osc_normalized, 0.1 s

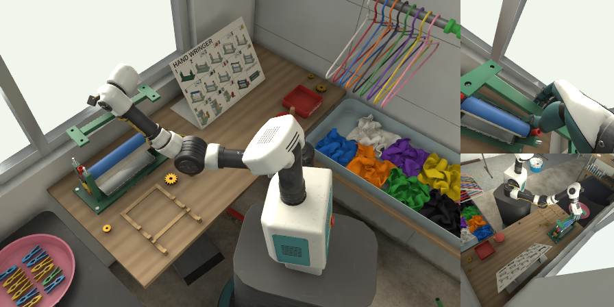R 680 -209 295, 0 -1 -100, 87 -50 0, 21, tips 15 29 124, 21 65 126, 4 65 125, -13 65 122, -27 63 109. Base. Camera 68 602 1255, 16 -60 -78, -97 -26 0

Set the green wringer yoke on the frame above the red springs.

[0.003, -0.003, -0.003, 0.000, 0.000, 0.000, 0.88, 0.000, 0.000, 0.000, 0.000, 0.000, 0.000, 0.000, 0.000, 0.000, 0.000, 0.000, 0.000, 0.000, 0.000, 0.000, 0.000, 0.001, 0.033]
